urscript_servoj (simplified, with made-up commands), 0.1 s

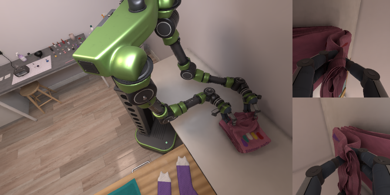R joints -44 10 80 -100 -87 -84, 577 -61 143, 67 -54 -50, -32 39 -86, 2, tips 0 3 143, 12 21 145, -12 23 145. L joints 0 19 68 -77 60 -95, 690 23 139, 40 -76 -50, 33 -39 86, 1, tips 0 3 144, 12 -14 146, -12 -17 146. Torso joints 654. Base. Camera 279 -496 1009, -29 47 -83, 93 33 -15
right: servoj([-0.7644, 0.1785, 1.3897, -1.7423, -1.5124, -1.4672])
right: rq_move(251)
right: set_thumb([0.000, 0.003, 0.143])
right: set_index([0.012, 0.021, 0.145])
right: set_middle([-0.012, 0.023, 0.145])
left: servoj([-0.0001, 0.3258, 1.1787, -1.3368, 1.0395, -1.6585])
left: rq_move(253)
left: set_thumb([0.000, 0.003, 0.144])
left: set_index([0.012, -0.014, 0.146])
left: set_middle([-0.012, -0.017, 0.146])
set_torso([0.654])
set_base([0.000, 0.000, 0.0000])

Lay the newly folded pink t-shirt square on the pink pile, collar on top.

right: servoj([-0.7873, 0.1838, 1.3540, -1.7298, -1.5400, -1.4384])
right: rq_move(255)
right: set_thumb([0.000, 0.029, 0.123])
right: set_index([0.012, -0.002, 0.136])
right: set_middle([-0.012, 0.002, 0.137])
left: servoj([0.0158, 0.3102, 1.1788, -1.3486, 1.0568, -1.6628])
left: rq_move(255)
left: set_thumb([0.000, -0.025, 0.123])
left: set_index([0.012, 0.012, 0.133])
left: set_middle([-0.012, 0.007, 0.135])
set_base([0.000, 0.000, -0.0004])
